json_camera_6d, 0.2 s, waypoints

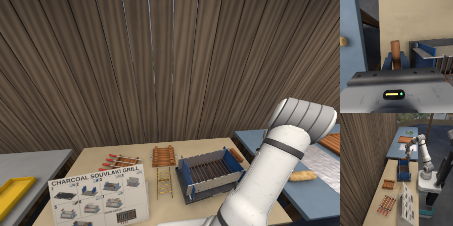R 536 324 670, 3 91 41, -97 13 -21, 21. Base. Camera 800, 0 -84 -54
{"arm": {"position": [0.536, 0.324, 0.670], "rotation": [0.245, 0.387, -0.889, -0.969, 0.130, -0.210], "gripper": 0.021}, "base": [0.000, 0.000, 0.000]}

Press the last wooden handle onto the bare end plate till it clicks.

{"arm": {"position": [0.501, 0.279, 0.641], "rotation": [0.245, 0.385, -0.890, -0.969, 0.126, -0.212], "gripper": 0.000}, "base": [0.000, 0.000, 0.000]}
